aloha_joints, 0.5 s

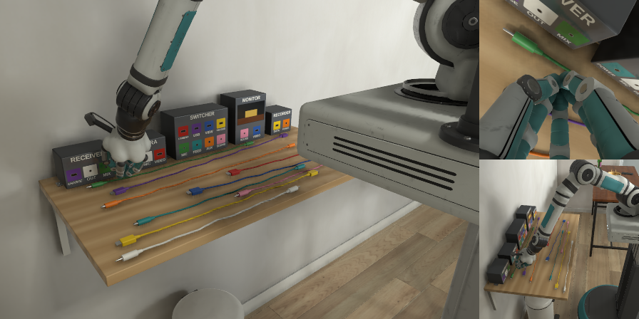R joints -31 54 96 86 -17 49, 670 285 965, 57 0 -82, -25 -95 -18, 4, tips 0 -8 148, 10 -2 150, 6 9 150, -5 9 150, -9 -2 151. Torso joints 862. Base. Camera -161 588 1336, 71 -59 -38, -63 -77 1
[-0.547, 0.945, 1.677, 1.500, -0.300, 0.851, 0.02, 0.000, -0.008, 0.148, 0.010, -0.002, 0.150, 0.006, 0.009, 0.150, -0.005, 0.009, 0.150, -0.009, -0.002, 0.151, 0.862, 0.000, 0.000, 0.000]

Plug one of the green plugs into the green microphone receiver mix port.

[-0.546, 0.963, 1.667, 1.470, -0.300, 0.882, 0.00, 0.000, -0.002, 0.144, 0.002, 0.001, 0.145, 0.001, 0.001, 0.144, 0.002, 0.000, 0.144, 0.000, 0.002, 0.146, 0.862, 0.000, 0.000, 0.000]
